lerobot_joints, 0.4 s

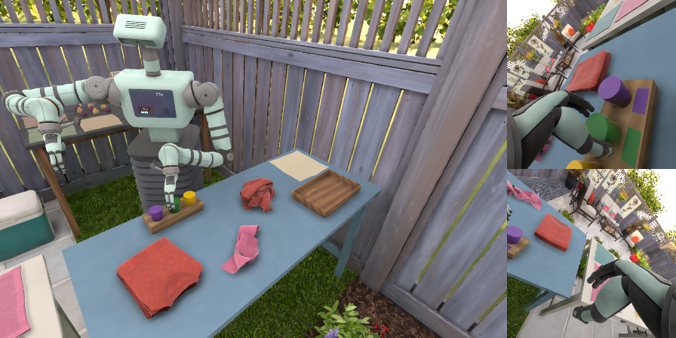R joints 42 80 -31 133 88 -82 67, 420 -239 282, 0 0 -100, 94 34 0, 44, tips 12 11 104, 18 67 105, 4 68 105. L joints 16 19 -41 122 32 -122 97, 380 108 87, -1 3 -100, -98 -17 1, 59, tips 13 -3 105, 18 -75 106, 3 -74 105. Torso joints 288. Base. Camera 1209 389 775, -85 6 -53, 4 100 4
{"right_j1.pos": 42.2, "right_j2.pos": 79.6, "right_j3.pos": -30.8, "right_j4.pos": 133.0, "right_j5.pos": 88.2, "right_j6.pos": -82.2, "right_j7.pos": 67.2, "right_grip.pos": 55, "right_thumb_x.pos": 12.4, "right_thumb_y.pos": 11.0, "right_thumb_z.pos": 104.3, "right_index_x.pos": 17.9, "right_index_y.pos": 67.5, "right_index_z.pos": 105.0, "right_middle_x.pos": 3.6, "right_middle_y.pos": 68.0, "right_middle_z.pos": 104.9, "left_j1.pos": 16.4, "left_j2.pos": 19.2, "left_j3.pos": -41.3, "left_j4.pos": 122.1, "left_j5.pos": 32.2, "left_j6.pos": -122.1, "left_j7.pos": 97.3, "left_grip.pos": 73, "left_thumb_x.pos": 12.6, "left_thumb_y.pos": -3.3, "left_thumb_z.pos": 104.7, "left_index_x.pos": 17.5, "left_index_y.pos": -74.9, "left_index_z.pos": 105.7, "left_middle_x.pos": 3.1, "left_middle_y.pos": -74.2, "left_middle_z.pos": 105.3, "t1.pos": 288.4, "forward.pos": 0.0, "left.pos": 0.0, "turn_left.pos": 0.0}

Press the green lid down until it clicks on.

{"right_j1.pos": 42.2, "right_j2.pos": 79.6, "right_j3.pos": -30.8, "right_j4.pos": 133.1, "right_j5.pos": 88.2, "right_j6.pos": -82.2, "right_j7.pos": 67.2, "right_grip.pos": 55, "right_thumb_x.pos": 12.5, "right_thumb_y.pos": 11.1, "right_thumb_z.pos": 104.4, "right_index_x.pos": 18.0, "right_index_y.pos": 67.1, "right_index_z.pos": 105.5, "right_middle_x.pos": 3.8, "right_middle_y.pos": 67.3, "right_middle_z.pos": 104.9, "left_j1.pos": 15.9, "left_j2.pos": 19.2, "left_j3.pos": -40.7, "left_j4.pos": 123.5, "left_j5.pos": 32.6, "left_j6.pos": -122.8, "left_j7.pos": 97.1, "left_grip.pos": 72, "left_thumb_x.pos": 12.3, "left_thumb_y.pos": -3.3, "left_thumb_z.pos": 104.8, "left_index_x.pos": 17.4, "left_index_y.pos": -75.1, "left_index_z.pos": 105.7, "left_middle_x.pos": 3.2, "left_middle_y.pos": -73.6, "left_middle_z.pos": 105.3, "t1.pos": 288.4, "forward.pos": 0.2, "left.pos": -0.1, "turn_left.pos": 0.0}
